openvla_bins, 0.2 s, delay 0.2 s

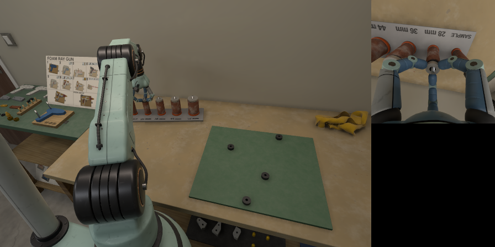R -214 -123 1100, 9 78 62, -86 -25 44, 24, tips 0 -22 133, 17 9 132, -17 9 132. Base. Camera 664, -9 -78 -62

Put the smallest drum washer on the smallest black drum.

128 128 128 128 128 128 38 128 127 129 130 130 129 126 129 129 128 128 128
